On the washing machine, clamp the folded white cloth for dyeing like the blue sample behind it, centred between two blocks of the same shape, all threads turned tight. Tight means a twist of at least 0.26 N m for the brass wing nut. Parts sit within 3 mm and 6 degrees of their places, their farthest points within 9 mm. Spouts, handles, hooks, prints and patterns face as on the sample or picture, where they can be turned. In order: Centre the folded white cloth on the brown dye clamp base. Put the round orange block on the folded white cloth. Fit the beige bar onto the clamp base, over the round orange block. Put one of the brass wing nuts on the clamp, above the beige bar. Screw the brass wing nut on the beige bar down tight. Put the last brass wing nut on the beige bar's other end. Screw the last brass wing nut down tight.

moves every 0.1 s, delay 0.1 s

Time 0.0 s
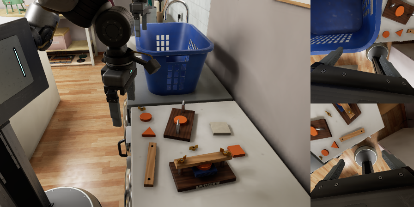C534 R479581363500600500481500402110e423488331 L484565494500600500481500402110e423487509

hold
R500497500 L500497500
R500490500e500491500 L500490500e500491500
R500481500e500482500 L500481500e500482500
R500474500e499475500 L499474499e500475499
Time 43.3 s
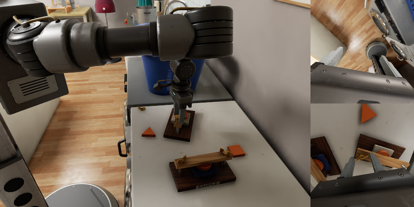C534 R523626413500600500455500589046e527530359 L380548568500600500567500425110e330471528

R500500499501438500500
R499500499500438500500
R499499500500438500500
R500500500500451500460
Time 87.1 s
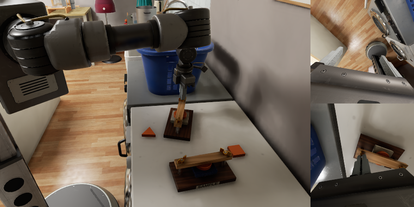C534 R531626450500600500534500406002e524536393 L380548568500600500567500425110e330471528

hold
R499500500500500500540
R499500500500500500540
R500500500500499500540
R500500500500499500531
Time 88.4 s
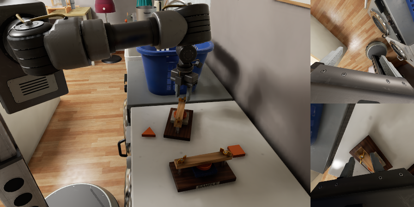C534 R531626449500600500583500444046e524533394 L380548568500600500567500425110e330471528

R500500500500435500500
R500499500500435500500
R500500500500434500500
R500500500500435500500e499495501
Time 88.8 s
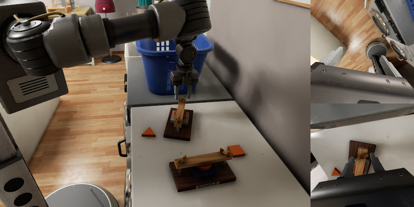C534 R531626449500600500596500529046e523528396 L380548568500600500567500425110e330471528

R500500500500435500500e500500500
R500500500500435500500
R500500500500434500500e500500500
R500500500500435500500
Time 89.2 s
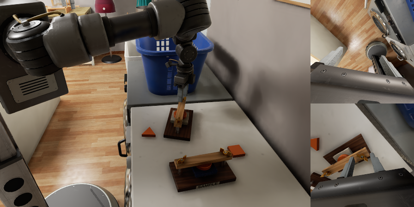C534 R531626449500600500527500596046e522526397 L380548568500600500567500425110e330471528

R500500500500435500500e501501498
R500499500500434500500e501502498
R500500499500434500500
R500500500500435500500e500501500
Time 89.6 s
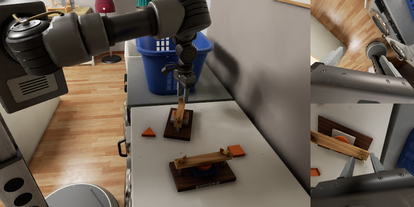C534 R531626450500600500452500588046e523526397 L380548568500600500567500425110e330471528

R500500500500435500500
R500500500500435500500e501502498
R500499500500434500500
R500500499500435500500e501501498
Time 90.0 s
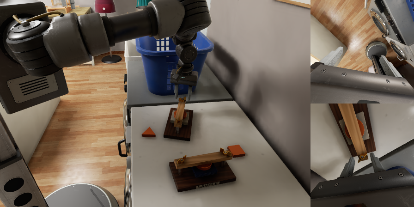C534 R531626450500600500400500506046e522526397 L380548568500600500567500425110e330471528

R500500500500435500500
R500500500500435500500e501502498
R500499500500435500500
R500500499500435500500
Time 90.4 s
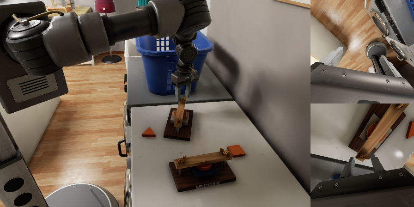C534 R531626450500600500424500435046e522526397 L380548568500600500567500425110e330471528

R500500500500448500460
R499500500500472500460
R499500500500490500460
hold
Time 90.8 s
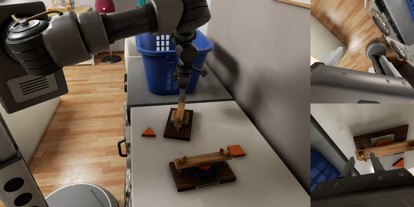C534 R531626450500600500483500401039e522523398 L379548568500600500567500425110e330471528

R501500500500500500468
hold
hold
hold
